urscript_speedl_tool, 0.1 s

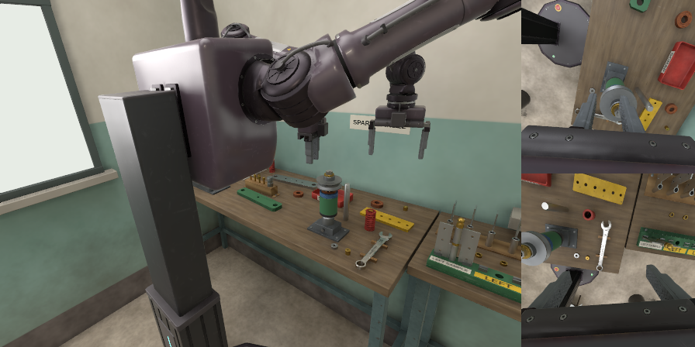R 347 243 689, 0 100 0, 87 0 -49, 110. L 144 283 805, 0 100 1, 57 0 82, 33. Base. Camera 561, -3 37 93, 100 8 0

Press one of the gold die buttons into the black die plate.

speedl(in_tool([0.003, -0.019, -0.005, 0.00, 0.00, 0.00]), a=5) # right
rq_move(0) # right
speedl(in_tool([0.019, 0.001, -0.001, 0.00, 0.00, 0.00]), a=5) # left
rq_move(179) # left
set_base([0.083, -0.136, -0.26])
